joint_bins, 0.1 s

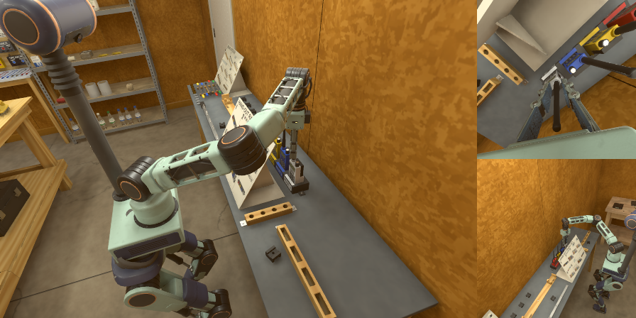R joints -140 -66 -87 85 -67 95 -105, 566 47 1017, 0 0 -100, 47 88 0, 26. Torso joints 330. Base. Camera 183 -639 1590, 19 77 -61, 95 -30 -9

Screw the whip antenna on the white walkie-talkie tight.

128 127 129 127 127 129 84 48 128 128 128 128
